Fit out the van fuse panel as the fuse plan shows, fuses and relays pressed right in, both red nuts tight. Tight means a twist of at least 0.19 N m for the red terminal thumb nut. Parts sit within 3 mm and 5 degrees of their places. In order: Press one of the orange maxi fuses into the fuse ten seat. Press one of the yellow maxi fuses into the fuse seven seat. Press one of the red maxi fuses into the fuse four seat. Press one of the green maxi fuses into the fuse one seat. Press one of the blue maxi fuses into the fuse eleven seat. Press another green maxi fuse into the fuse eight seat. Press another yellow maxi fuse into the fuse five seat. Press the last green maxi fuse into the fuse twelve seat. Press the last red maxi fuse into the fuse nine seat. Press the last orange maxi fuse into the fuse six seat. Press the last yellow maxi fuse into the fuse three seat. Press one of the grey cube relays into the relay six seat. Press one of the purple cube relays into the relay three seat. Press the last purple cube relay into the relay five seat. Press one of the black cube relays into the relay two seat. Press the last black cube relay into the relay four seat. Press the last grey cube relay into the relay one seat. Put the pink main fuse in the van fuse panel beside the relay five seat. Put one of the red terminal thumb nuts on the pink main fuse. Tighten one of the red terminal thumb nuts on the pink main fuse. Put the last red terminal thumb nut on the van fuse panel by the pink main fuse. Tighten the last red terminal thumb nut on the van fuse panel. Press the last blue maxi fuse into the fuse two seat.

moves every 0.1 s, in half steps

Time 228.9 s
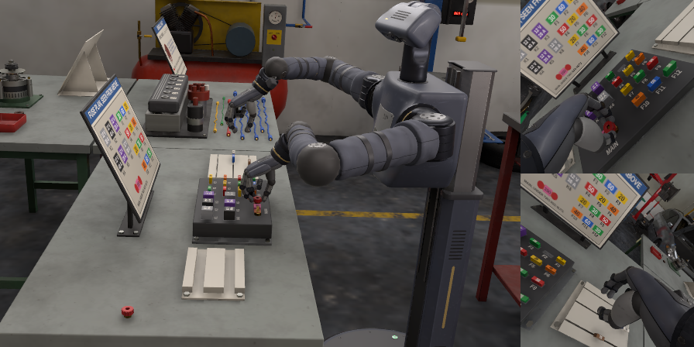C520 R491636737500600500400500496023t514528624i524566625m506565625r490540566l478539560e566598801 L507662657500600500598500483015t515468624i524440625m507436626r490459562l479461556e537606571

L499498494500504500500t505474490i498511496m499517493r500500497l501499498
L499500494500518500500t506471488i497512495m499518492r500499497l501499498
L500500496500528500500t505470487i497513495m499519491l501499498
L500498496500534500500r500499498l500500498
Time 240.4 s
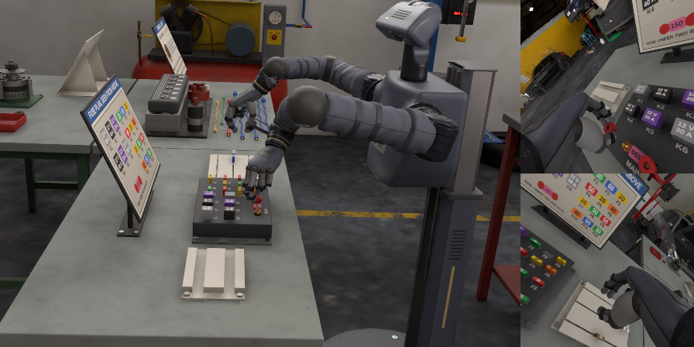C520 R491636737500600500400500496023t514528624i524566625m506565625r490540566l478539560e566597801 L505653640492599487550515585016t515469624i524440625m506437625r490457556l478458551e530580593

L524510540
L514514523t500484495
L507514509
L502510502
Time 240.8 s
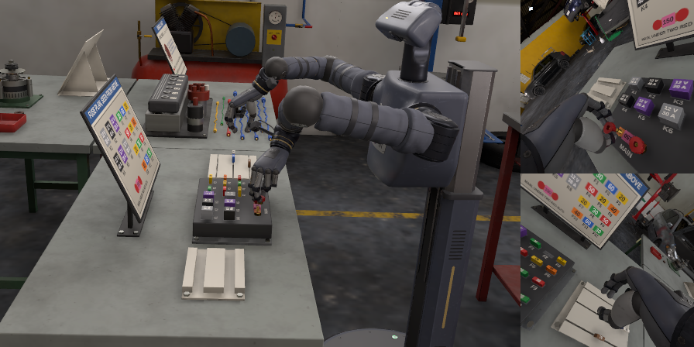C520 R491636737500600500400500496023t514528624i524566625m506565625r490540566l478539560e566597801 L508656644493599488550514585016t515469624i524440625m506437625r490457556l478458551e529581599

L500504500
hold
hold
L494508501502500500500
L490514501
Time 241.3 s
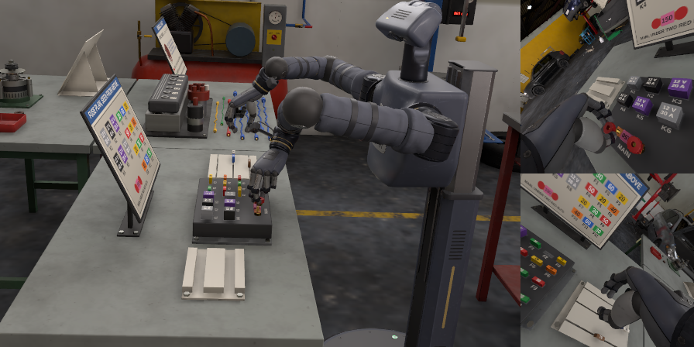C520 R491636737500600500400500496023t514528624i524566625m506565625r490540566l478539560e566597801 L507657644493599488550513586016t515469624i524440625m506437625r490457556l478458551e529582599

L492516501
L498514500
hold
hold
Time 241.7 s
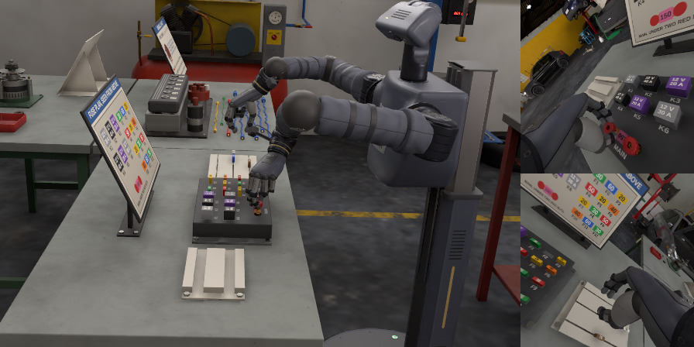C520 R491636737500600500400500496023t514528624i524566625m506565625r490540566l478539560e566597801 L506660644493599489550513586016t515469624i524440625m506437625r490457556l478458551e528584599

hold
L500504500
L500508500t500488496i499505498m500507497
Lt500496499i500502499m500502499
L500500500502500498500t500501500i500499500m500499500
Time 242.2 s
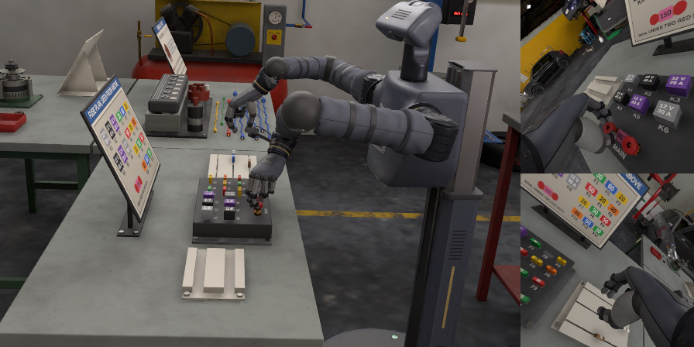C520 R491636737500600500400500496023t514528624i524566625m506565625r490540566l478539560e566597801 L506661644493599489550513586016t515469624i524440625m506437625r490457556l478458551e528585599

L500498498513500493500t500502500i500498500m500498500
L498498496523500488500t500503500i500497500m500497500
L498498496517500490500t500504500i500496500m500497500
Lt500504500i500494500m500496500r500502504l501502502
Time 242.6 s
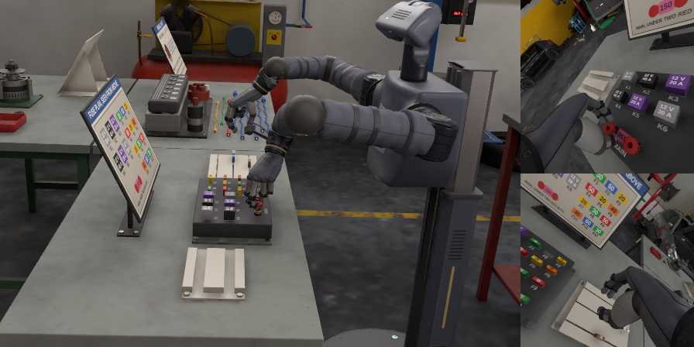C520 R491636737500600500400500496023t514528624i524566625m506565625r490540566l478539560e566597801 L506660644499600499550501586022t515472624i524437625m506433625r490457556l478458551e529585592

Lm500498500r500501504l500501503
L500500500500500500500t500495500i500504500m501505500r500502509l501502508
Li500504500m501505500
Li500504500m500506500r500501505
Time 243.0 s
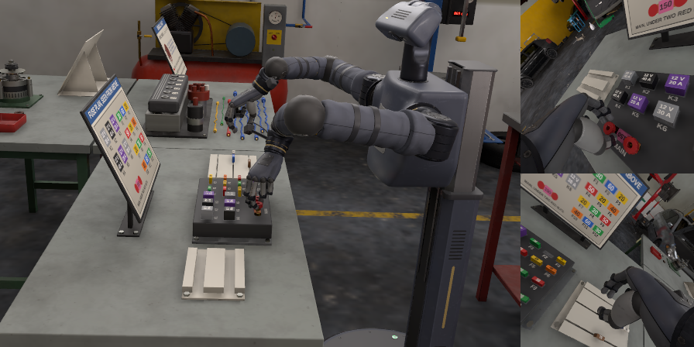C520 R491636737500600500400500496023t514528624i524566625m506565625r490540566l478539560e566597801 L506660644500600500550500586023t515472624i524435625m506434626r490459563l479460557e530585592

Lt500496500i500504500m500501499
Lt500501500
Li500504501
Li500505500
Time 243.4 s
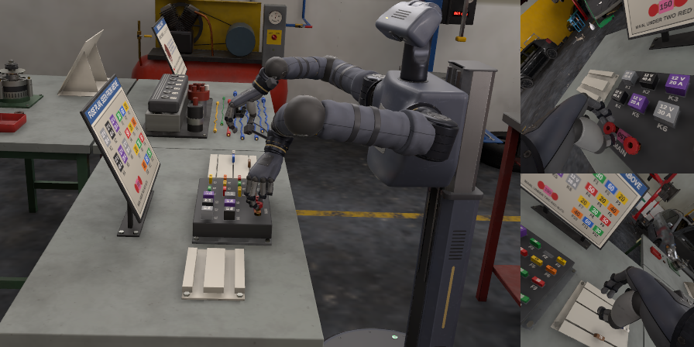C520 R491636737500600500400500496023t514528624i524566625m506565625r490540566l478539560e566597801 L506660644500600500550500586020t515471625i524439626m507435625r490460566l479461559e530585592

Lt500496499i499501499
Lt501491498i499502498m500503499r500500499l500500499
L502500502t501490498r500500497l500500497
L502500500500504500500i499504499m499504499
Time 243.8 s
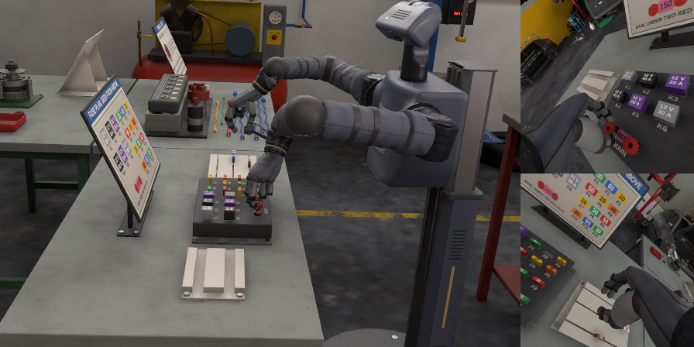C520 R491636737500600500400500496023t514528624i524566625m506565625r490540566l478539560e566597801 L506660644500600500550500586017t515470624i524440625m507435625r490460565l479461559e530585592

L500500500500526500500t501491498i499505499m499505499r500500497e507484485
L500500498500552500500t500490497i499506498m499506498r500500497l501499498
L500498498500578500500t500489497m500505498l501499498
L500500498500596500500t499487496i499506498m500506498r500500497l501499498e531480430
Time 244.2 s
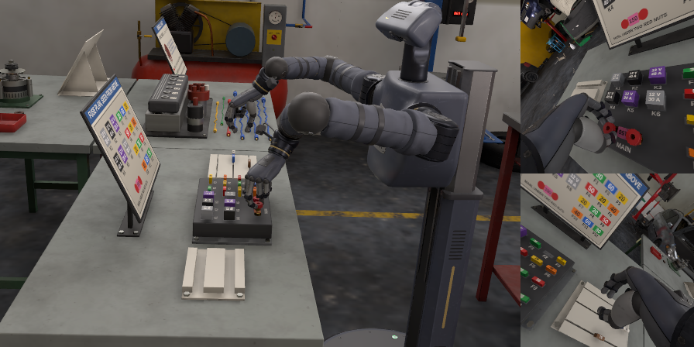C520 R491636737500600500400500496023t514528624i524566625m506565625r490540566l478539560e566597801 L506660644500600500572500570016t516469624i523441625m506436625r490460561l479460556e532582586

L500500498502604500500t499485496r500500497l500500498
L500498498502604500500t499483495i499506498m500506498l500500498e549486413
L498498496500604502500m500507497r500499498l500500498
L498500496500604502500e555490424
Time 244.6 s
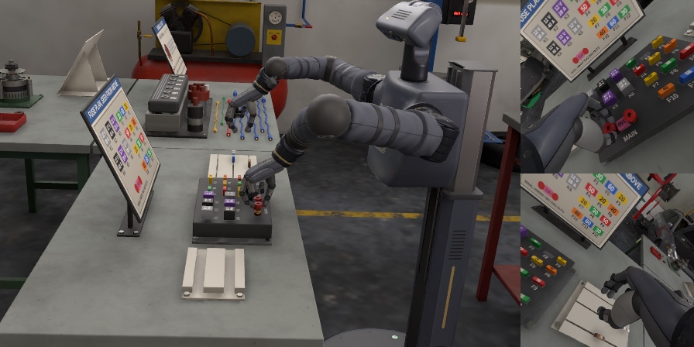C520 R491636737500600500400500496023t514528624i524566625m506565625r490540566l478539560e566597801 L507660645501600499600499491015t516469624i524442625m506437625r491460558l479460553e541579569

L496498496502596502500t499482494r499499499l500499499
L496500496502588500500e537472466
L494500497502574500500t498482494r499499499l500499499e522454498
L492498497502554502500e510446519
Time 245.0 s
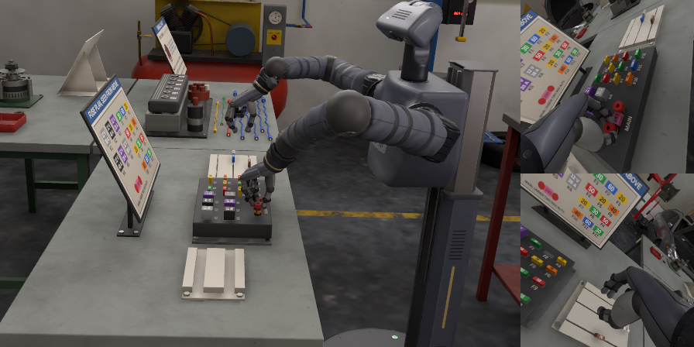C520 R492636736500600500400500496023t514528624i524566625m506565625r490540566l478539560e566597801 L508661644501600499573499432015t516469624i524441625m506437624r490459557l478459552e549573562

L492498499502540502500
L490498499500536502500r500498499e498472520
L488498499500534502500e499510492
L488498499502534500500e501554466
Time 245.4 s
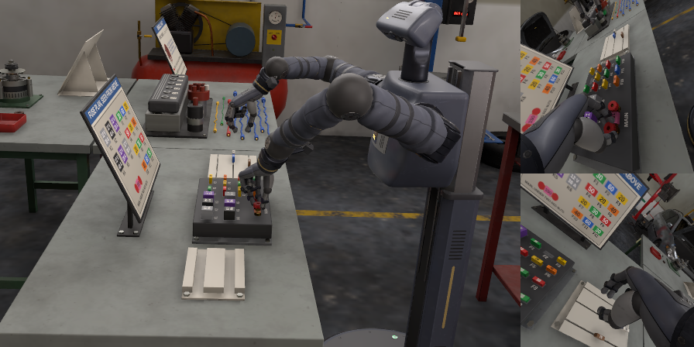C520 R492636737500600500400500496023t514528624i524566625m506565625r490540566l478539560e566597801 L508661644500600499551499414015t517470624i524441625m506438624r490457556l478458551e549568565

L490498501502544500500t496482494m500506498e501594452
L490498501502556500500e498616458
L490498501502564502500e493616475
L490498501502566502500t497491497i499503499m500503499e486592497
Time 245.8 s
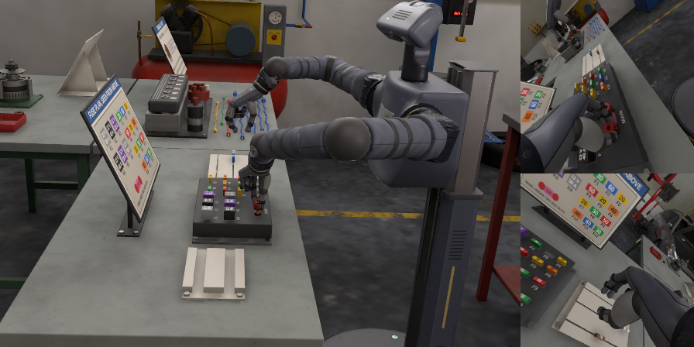C520 R492636736500600500400500496023t514528624i524566625m506565625r490540566l478539560e566597801 L508661644500600499513499401015t517470624i524441625m506438625r490457556l478458551e548589556

L490498501502564500500t500501500i500501500m500500499
L490498503502534500500t500502500i500499500m500499500
L490498503500484500500t499503500i500498500m500497500
L494498501500450500500t498502500i500497500m500495501e517462486
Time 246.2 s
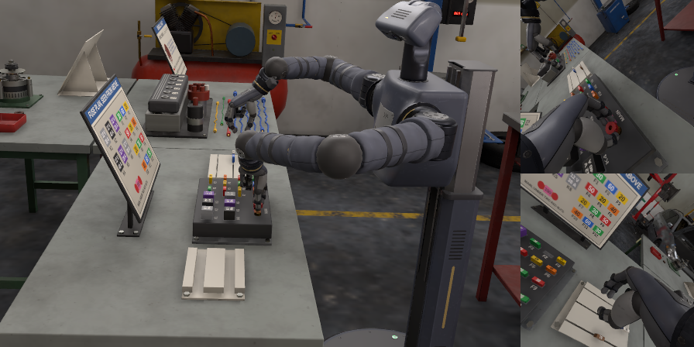C520 R491636737500600500400500496023t514528624i524566625m506565625r490540566l478539560e566597801 L506660644500600499492499400021t519473625i524438625m506437624r490457556l478458551e546596558

L498498500500438500500t498503499i500494499m500495500r500501502l500501501
L500498500500436500500t497503500i499492500r500502505l501503503
L502500500500438500500t498502500m500498500r500501504l500502505
L502500500500442500500t499500500i500498500r500503504l500501503
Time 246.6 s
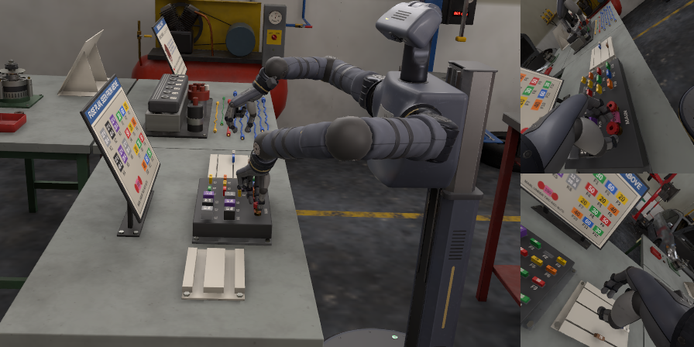C520 R491636737500600500400500496023t514528624i524566625m506565625r490540566l478539560e566598801 L506660644500600499538499408030t516477624i523431625m506432625r490458560l479461554e550585556

L502500502500444500500r500502504l500500502e502488500
L502500502500444500500l501500502e503532486
L500502498500438500500e499558486
L498500498500424500500r500500502l501500502
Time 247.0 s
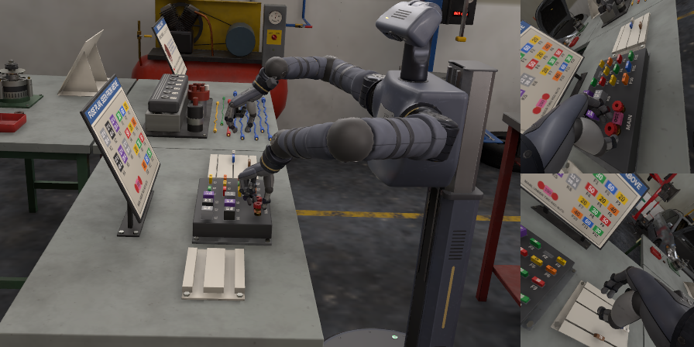C520 R491636737500600500400500496023t514528624i524566625m506565625r490540566l478539560e566597801 L507661644501600499573499432030t516476624i524431625m506431625r490460564l479461557e550588555

L498498500500412500500l500500502
L498498502500402502500r500500502
L498500502498396502500r500499501l500500502
L498500502498394500500e436512587
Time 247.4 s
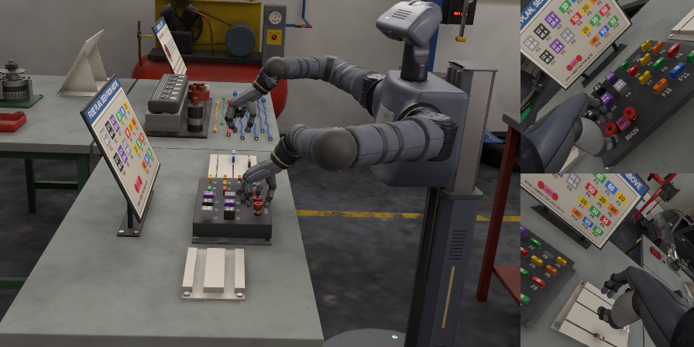C520 R491636737500600500400500496023t514528624i524566625m506565625r490540566l478539560e566597801 L506660644500600501600500496030t516476624i524431625m506431625r490460566l478461559e542595564

L500500502498394500500
L502502500498394498500e449500596
L502502502498394498500e458462599
L500498500498394498500e468440602
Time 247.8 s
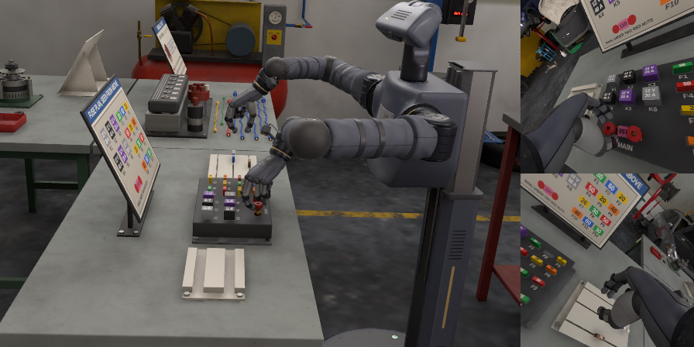C520 R491637737500600500400500496023t514528624i524566625m506565625r490540566l478539560e566597801 L506661644500600501579499561030t516476624i524431625m506431625r490460566l479461560e531593583

L500498500498394498500t499496500i500502500m500503500e478460583
L502500500498394498500i500503500m500504500e487464572
L502500500498400498500t500496500e495450569
L500498502500424498500t500496500i500503500m500504500e510404583
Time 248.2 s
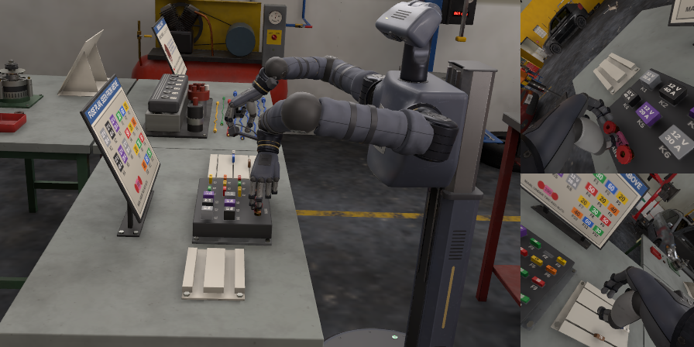C520 R491636736500600500400500496023t514528624i524566625m506565625r490540566l478539560e566597801 L506661644500600500504500600023t515472624i524434625m506434625r490460566l479461560e528583600

L500496502500452500500t500496500i500503500m500499500e522394582
L498494500500466500500t500496500e525418572
L500496500502470500500t500496500i500503500e520448558
L498498500502482500500t500496500i499499500
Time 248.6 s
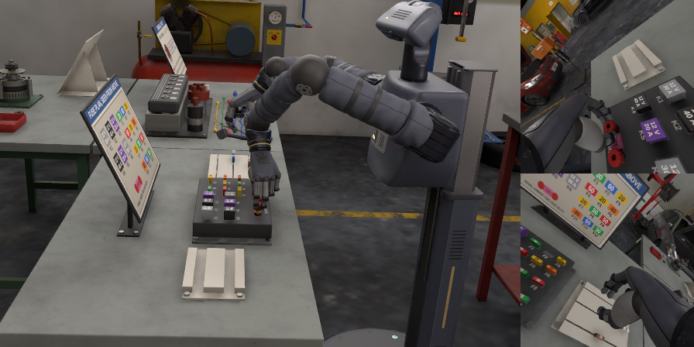C520 R491636737500600500400500496023t514528624i524566625m506565625r490540566l478539560e566597801 L506660644500600500473500596019t515468624i524435625m506432625r490460566l479461560e533565616

L498498500500494500500t500499500i499500500
Lt501494498i499503499m500504499r500500499l500500499
Lt502489496i499507498m500507498r500500497l501500497
L502500500500506500500
